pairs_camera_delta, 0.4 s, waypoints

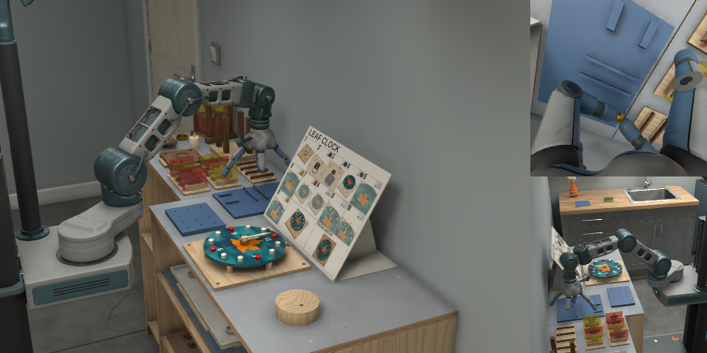R -15 -7 2201, 0 92 38, -7 -38 92, 10, tips 0 -14 127, 114 0 146, 0 15 127, -113 0 147. Base. Camera 871, 0 -93 -38

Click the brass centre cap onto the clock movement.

position x=-38 y=-2 z=-54 rotation rx=-0.2 ry=-0.1 rz=+0.2 grip=-1 thumb thumb_x=+0 thumb_y=+1 thumb_z=-1 index index_x=-1 index_y=+0 index_z=+0 middle middle_x=+0 middle_y=-1 middle_z=-1 ring ring_x=+0 ring_y=+0 ring_z=+0 | base forward=+0 left=+0 turn_left=+0.0
